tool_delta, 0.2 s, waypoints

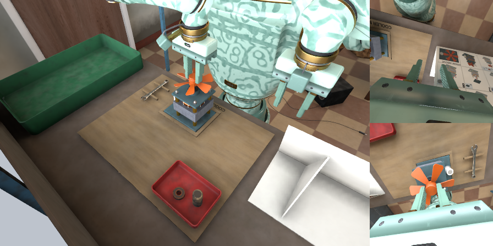R 13 378 495, -1 100 1, -75 -1 67, 27. L 234 365 355, 0 100 0, 76 0 -65, 46. Base. Camera 1375, -2 76 65, 100 3 0

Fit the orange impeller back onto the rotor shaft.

R505501502500500500490 L499500500500500500500 B500500500
